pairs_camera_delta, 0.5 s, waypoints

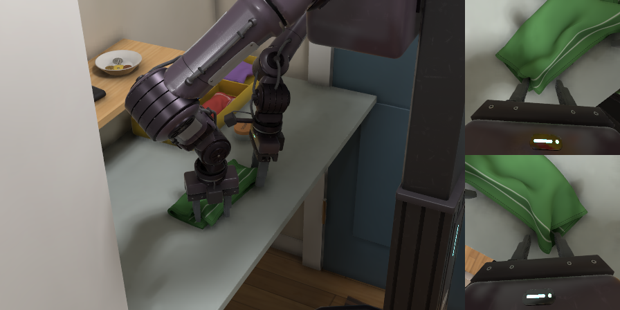R 61 46 1680, -13 84 53, -16 -54 82, 49. L -45 130 1561, 0 73 69, 98 -15 16, 55. Base. Camera 995, -3 -83 -55

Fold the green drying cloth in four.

R: position x=+0 y=-14 z=-10 rotation rx=+0.0 ry=+0.2 rz=+0.1 grip=+6 | L: position x=+0 y=-9 z=-7 rotation rx=+0.1 ry=+0.0 rz=+0.0 | base forward=+0 left=+0 turn_left=+0.0
